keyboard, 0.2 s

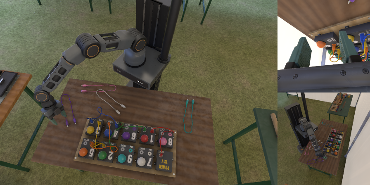R -431 905 385, 20 92 -33, 52 19 83, 56. Base. Camera 1058, 3 84 53, 100 -3 0

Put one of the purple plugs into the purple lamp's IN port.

> a5 f9 w10 k5 e7 l8
